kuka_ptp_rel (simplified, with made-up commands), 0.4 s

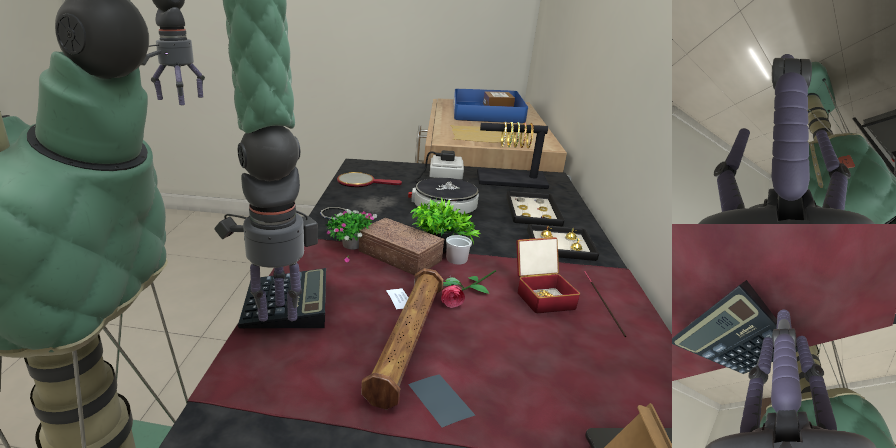R joints 101 -20 73 102 41 6 -64, -21 -434 48, 0 0 -100, -98 -22 0, 36. L joints -20 42 10 88 -25 50 38, 544 -2 234, 0 0 -100, 0 -100 0, 102. Torso joints 268. Camera -617 -648 477, 89 19 -42, 21 -98 0

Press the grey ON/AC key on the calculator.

R: PTP_REL {A1 -0.05, A2 0.15, A3 2.99, A4 -2.99, A5 0.72, A6 -0.12, A7 -0.68}
